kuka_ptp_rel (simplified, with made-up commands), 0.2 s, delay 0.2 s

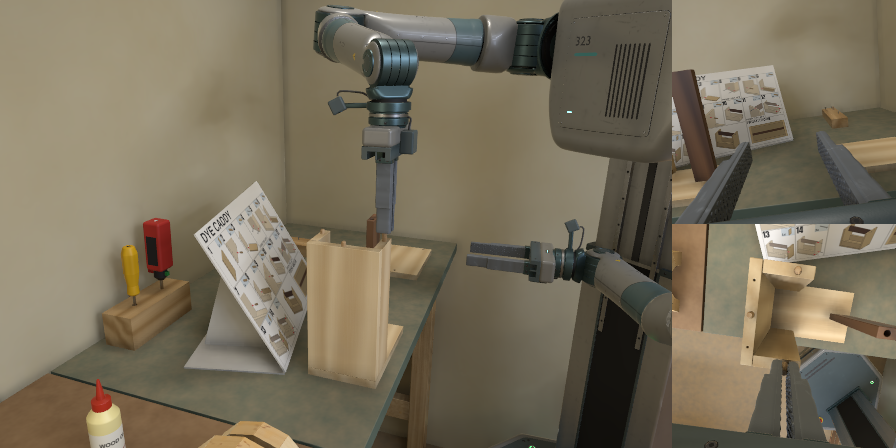R joints 95 24 -102 107 91 -78 130, 558 -62 284, 0 1 -100, -75 -66 -1, 6. L joints 22 12 -119 110 -77 -71 -88, 234 -185 136, 67 -74 -1, -74 -67 0, 76. Torso joints 865. Base. Camera 1007 618 538, -44 -85 -30, -89 46 0

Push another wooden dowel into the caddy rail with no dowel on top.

R: PTP_REL {A1 -0.09, A2 0.01, A3 0.09, A4 -0.06, A5 -0.03, A6 -0.08, A7 -0.06}
R: GRIP(0.0)
